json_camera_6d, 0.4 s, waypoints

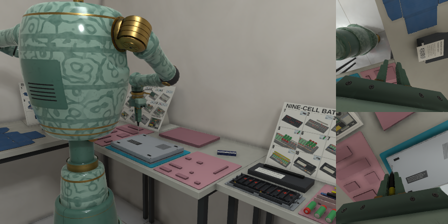R -162 39 1542, 0 97 23, 55 19 -81, 14. L -588 -43 1532, -1 97 23, -25 -22 94, 22. Base. Camera 506, 1 -97 -22
{"right": {"position": [-0.162, 0.039, 1.542], "rotation": [0.834, -0.129, 0.537, 0.552, 0.190, -0.812], "gripper": 0.014}, "left": {"position": [-0.588, -0.043, 1.532], "rotation": [-0.967, 0.052, -0.249, -0.255, -0.225, 0.941], "gripper": 0.022}, "base": [0.000, 0.000, 0.000]}

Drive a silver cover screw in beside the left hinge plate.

{"right": {"position": [-0.162, 0.040, 1.542], "rotation": [0.105, -0.233, 0.967, 0.994, 0.029, -0.101], "gripper": 0.000}, "left": {"position": [-0.588, -0.043, 1.532], "rotation": [-0.967, 0.052, -0.249, -0.255, -0.225, 0.941], "gripper": 0.022}, "base": [0.000, 0.000, 0.000]}
